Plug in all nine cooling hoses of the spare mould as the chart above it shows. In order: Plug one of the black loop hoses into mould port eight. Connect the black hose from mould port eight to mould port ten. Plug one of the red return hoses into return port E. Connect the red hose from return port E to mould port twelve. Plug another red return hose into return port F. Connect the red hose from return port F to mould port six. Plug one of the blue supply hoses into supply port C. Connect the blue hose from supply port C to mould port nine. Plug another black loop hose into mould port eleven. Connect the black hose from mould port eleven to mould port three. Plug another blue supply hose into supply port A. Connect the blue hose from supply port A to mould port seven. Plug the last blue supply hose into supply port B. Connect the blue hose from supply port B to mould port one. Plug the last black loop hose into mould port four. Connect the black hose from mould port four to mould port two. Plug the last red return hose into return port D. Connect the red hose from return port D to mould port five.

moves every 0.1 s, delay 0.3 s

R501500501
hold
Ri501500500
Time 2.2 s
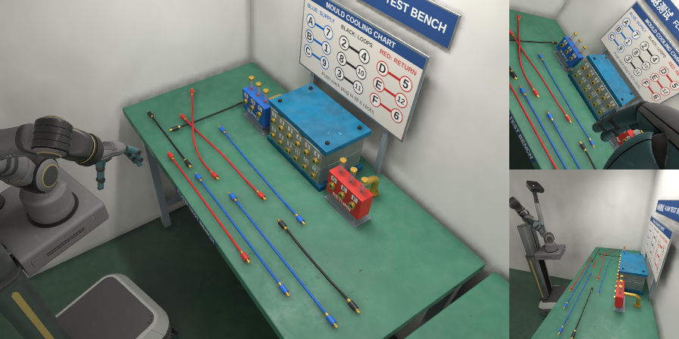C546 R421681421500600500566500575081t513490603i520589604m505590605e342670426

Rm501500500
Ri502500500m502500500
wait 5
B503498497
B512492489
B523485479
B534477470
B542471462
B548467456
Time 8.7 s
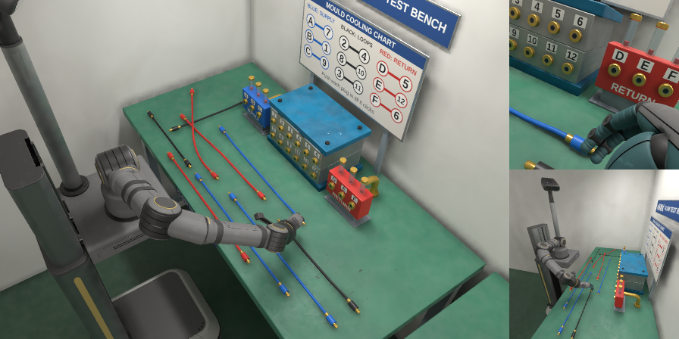C546 R523784461483587547584488554027t512519605i520559606m505559605e440715415

R497517511e507502505
R497514509e505501504
R498511507e503504502
R499507503
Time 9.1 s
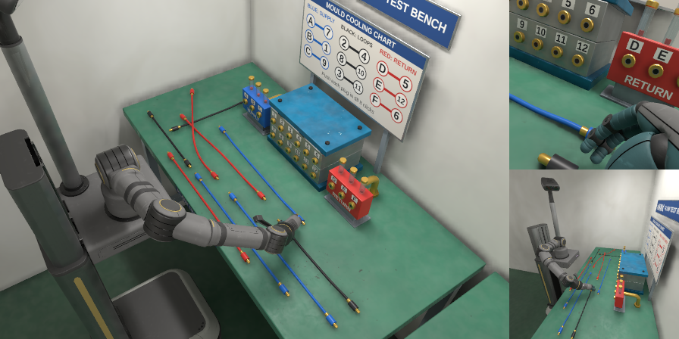C546 R522791465482586547583487555027t512519605i520559606m505559605e442718416

R499504502
Rt500504500i500496500m500497500
Rt499506500i500494500m500491500
Ri500494500m500495500
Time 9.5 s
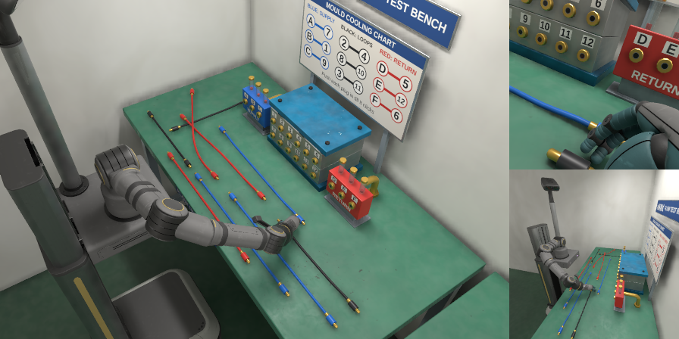C546 R522794467482586547583487555026t513520605i520559606m505559605e443719417

Rt498505500i500494500m500495500
Rt499505500i500495500m500495500
Rt499503499i499498499m500498499
Rt500511497i499495498m500495498
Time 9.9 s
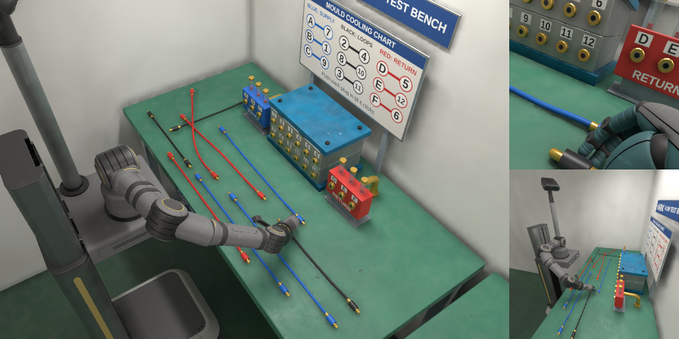C546 R522794467482586547583487555016t514525605i520554606m505554605e443719417

Rt500517493i498492496m499493496
Rt501518493i499491497m499492497
Rt501518493i498490497m499491497
hold
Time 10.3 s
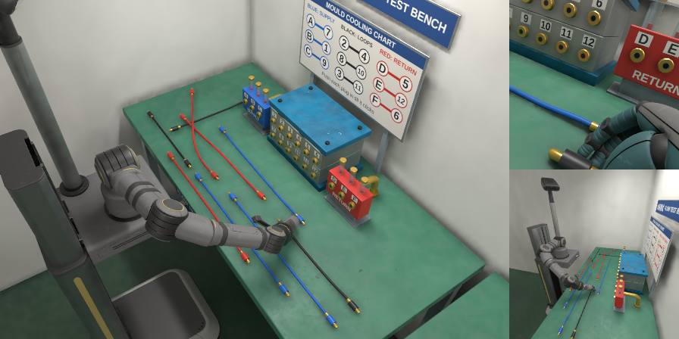C546 R522794467482586547583487555014t514526605i520552605m506552605e443719417

Ri498489496
hold
hold
R500492500500501500500
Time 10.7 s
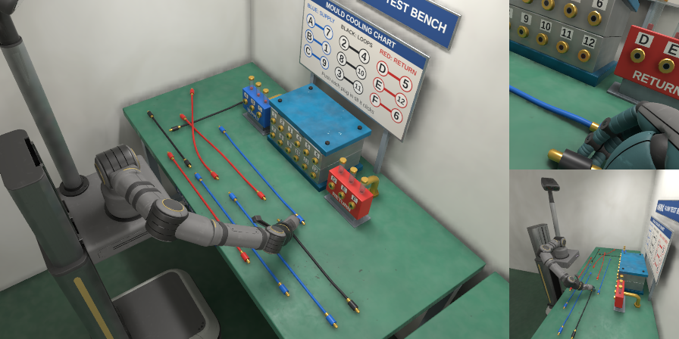C546 R522794468482586547583487555011t514528604i520552606m505552605e443719417

R500481502500503501500
R499471507500508501500t501514495i498491497m500493497
R497470514499512502500t501512497i499493498m500495498
R494476522498517503500t501513496i498492498m500494498
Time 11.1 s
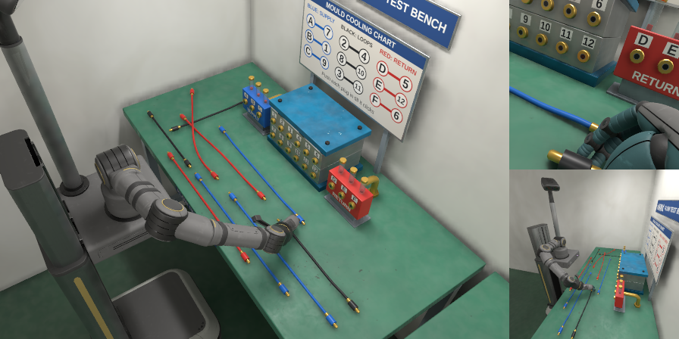C546 R522793467483586547583487554011t513528604i520552605m505551605e443719417

R492483529498519504500t502515495i498491497m500493497
R490490533498521504500t502517494i498490497
R490494534498521504500t502518493m500492496
R489496534499522504500
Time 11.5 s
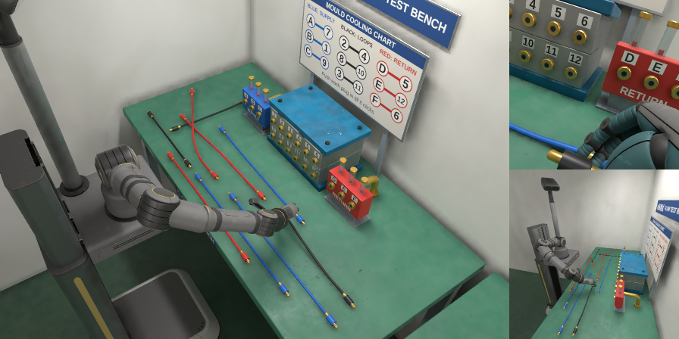C546 R521784472487587548590489543012t513527604i520552605m505551605e440708417

R490497534499522504500i498490496
R490497534499521504500
R490497534499521504500
R490497534499521504500e511474544
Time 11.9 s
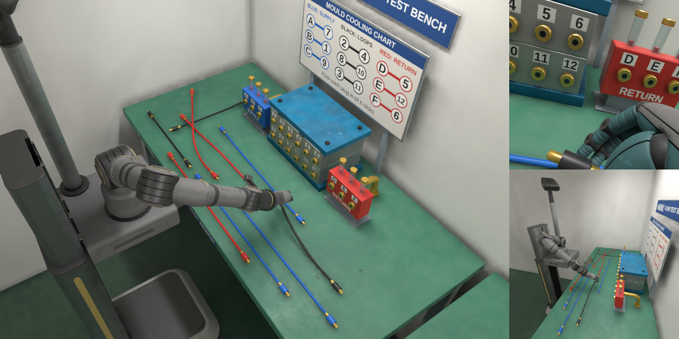C546 R517781485497587549599496514011t513528604i520552606m506551605e441695423

R490497534499522504500t502515495i499491497m499493497e510478545
R490497534500522504500t503517494i498490497m499492497e509484543
R491497535500522504500e510493534
R491498535500521504500e513503524
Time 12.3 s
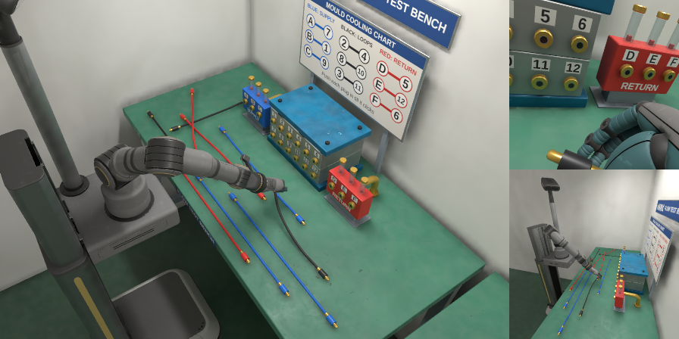C546 R514780496504587548600500491011t513528604i520551605m506551605e445685437

R491499535500521505500i499489496e515508522
R491499534501521505500
R491499535502522505500
R491499535502522504500t502515495i498491497m500494497
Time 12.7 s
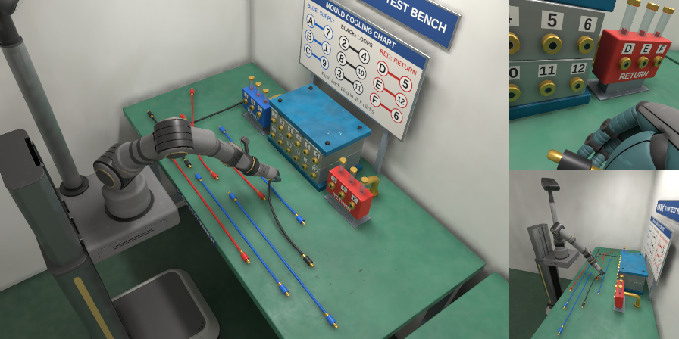C546 R511779510514588546592506461011t514528604i519552606m505551605e449681450

R491499535502522504500t502513496i498492497e517518528
R491500535502521504500t502515495e518524527
R492500535502521504500t502513496m500495498e516525529
R494501537502521503500t502515495i498491497m500494497
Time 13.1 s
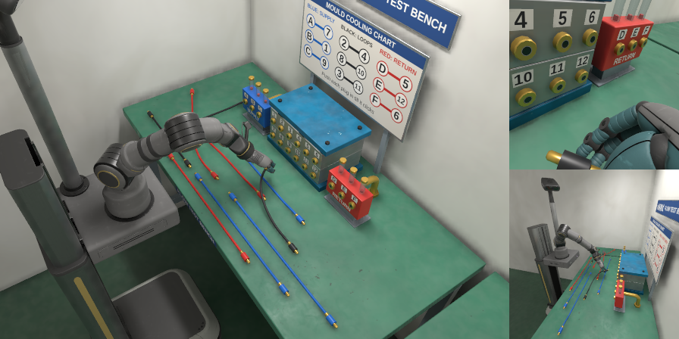C546 R508779522521588543578512438011t514528604i521551605m505551605e455685459

R496502538503521503500t502513496i498492498m500495498
R501504536503519502500t503515495i498491497m500494497
R506505532503516502500t503517494i498490496m499493497
R509506526502512501500t503518494
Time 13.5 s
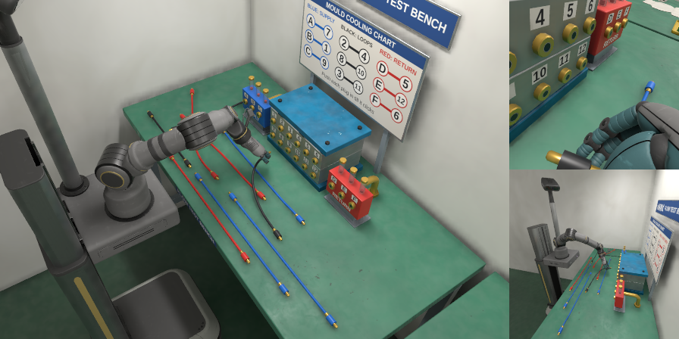C546 R506779535528588539558517420011t513527604i521551605m505551605e460693470

R509505519501508500500t503518493
R506503511501504500500i497490496
Rt503514495i497491497m500494497
R501500501t502511496i498492497m500495498
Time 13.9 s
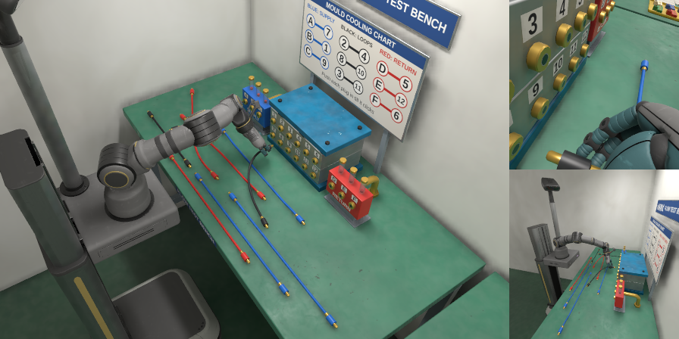C546 R508781547533588535541521411011t514528604i521551605m505551605e462702483

hold
hold
R503500501
R506500502500499500500
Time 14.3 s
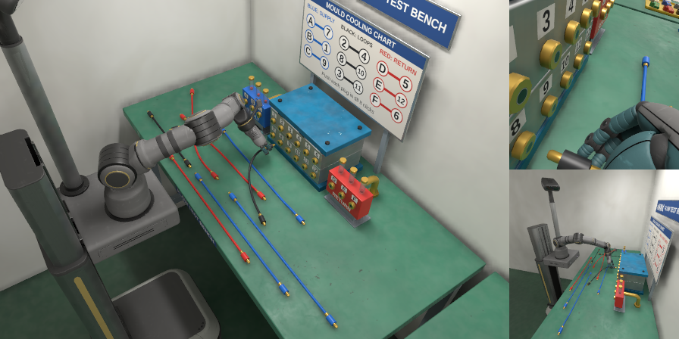C546 R509782549534587535539521410011t514527604i520552605m505551605e462705486

R508500503500498500500
R507501503500497501500
R507500503
R507500504
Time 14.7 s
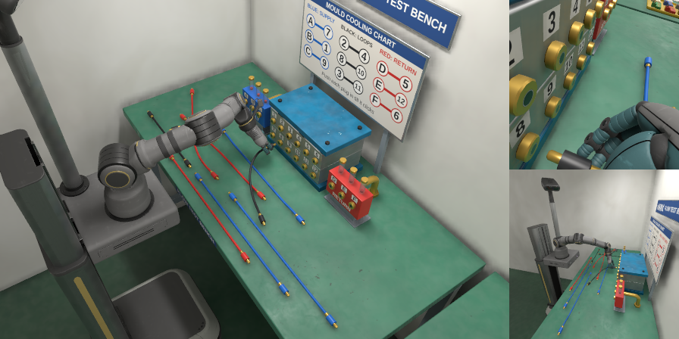C546 R510782549534587535539521410011t514527604i520551605m505551605e462705486

R507499504
R506500504500501499500
hold
hold
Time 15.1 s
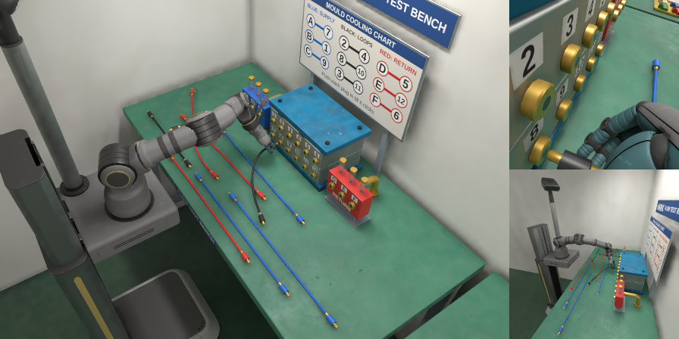C546 R513782551532588536541521412011t514527604i520551605m505551605e462707487

Rt502514496i498491497
Rt502516495i498490497m501494498
Rt503517494i498489496m500493497
hold
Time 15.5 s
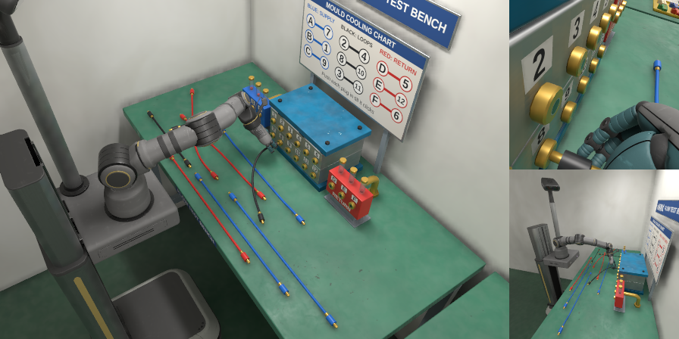C546 R514782551533587536541521411011t514527604i520551605m504551605e462708488

hold
R503499502t503520492i498487495m500491496
R505500504500501500500t503523490i497485494m500489495
R506500505t504524490
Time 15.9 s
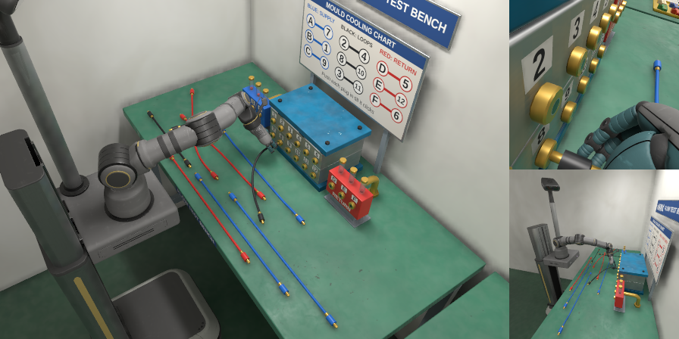C546 R514782551533587536541521411011t514528604i520551605m504551605e462708488

R507500506500501500500
R507500505500501500500
R508500507
R509500508501501500500
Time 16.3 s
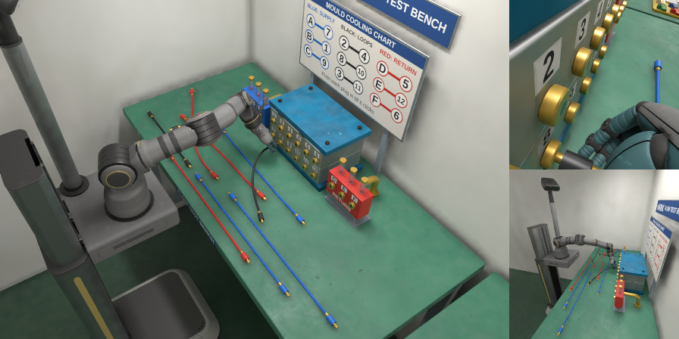C546 R515782552533588535540521411010t513529604i519552605m504551605e462709490

R510500509501501499500t503524489i499486495e500511507
R510501509501501499500e500512505
R508500508501501499500e501513504
hold
